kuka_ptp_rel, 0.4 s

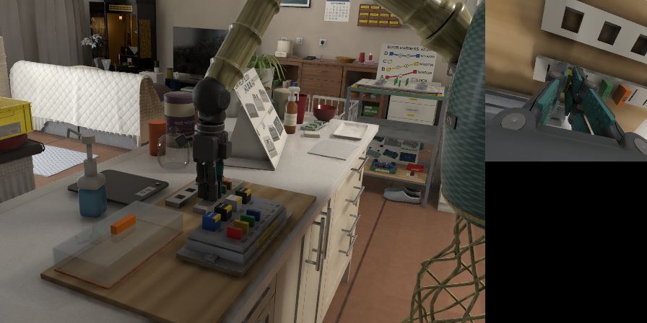R joints 125 2 28 99 -42 -37 70, 729 3 52, 0 0 -100, -33 -95 0, 8. Torso joints 682. Base. Camera 566 990 472, 8 -94 -32, -99 -10 4

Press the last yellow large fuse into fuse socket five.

PTP_REL {A1 5.59, A2 1.57, A3 3.28, A4 2.21, A5 1.76, A6 -4.74, A7 0.34}
GRIP(0.3)
SET_torso({t1 -1.1})
